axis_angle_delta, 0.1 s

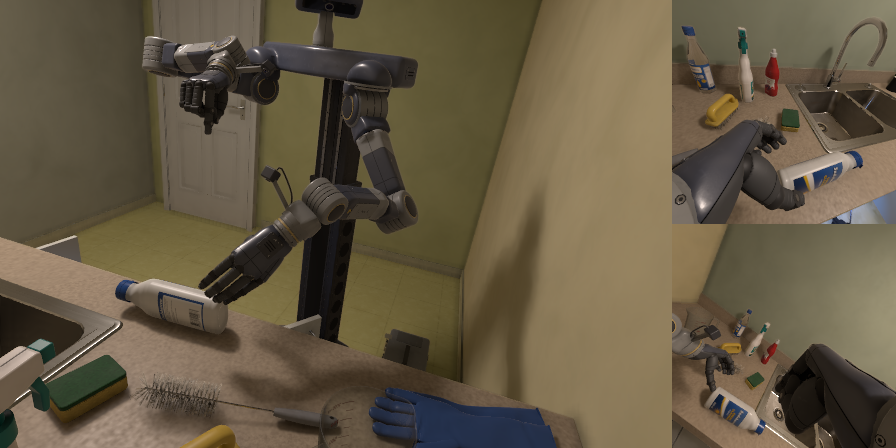R 510 114 1279, 32 27 -91, 81 42 41, 0, tips 21 44 80, 17 47 124, 6 44 75, -10 40 66, -22 39 60. L 604 284 1049, 21 -65 -73, -94 -35 5, 73, tips 15 -2 125, 21 -90 126, 4 -91 125, -12 -91 122, -27 -88 109. Camera 991 796 1437, -76 -53 -39, -61 79 12

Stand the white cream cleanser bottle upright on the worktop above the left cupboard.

right position: -0.6 -4.6 0.3; rotation: -0.79 0.59 0.17 0.3; thumb: 0.1 0.0 0.0; index: 0.0 -0.1 0.0; middle: -0.1 0.0 0.0; ring: 0.0 0.0 0.0; little: 0.0 0.0 0.1
left position: 0.8 -2.0 0.4; rotation: 0.95 0.31 0.00 8.5; gripper: 7.3; thumb: 0.0 0.0 0.0; index: 0.0 0.0 0.0; middle: 0.0 0.0 0.0; ring: 0.0 0.0 0.0; little: -0.1 -0.4 -0.2
